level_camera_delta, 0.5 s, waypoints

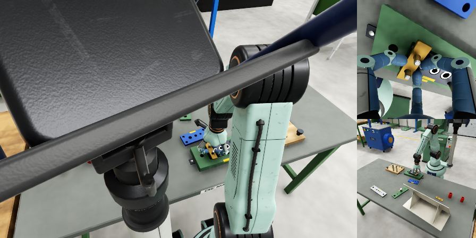R 170 713 494, 6 100 1, 95 -6 31, 23, tips 0 -26 132, 11 10 131, -14 10 131. Base. Camera 759, 2 73 69, 100 -3 0

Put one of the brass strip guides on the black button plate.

R500500500500500500510t500495500i505502500m495503500 B500500500
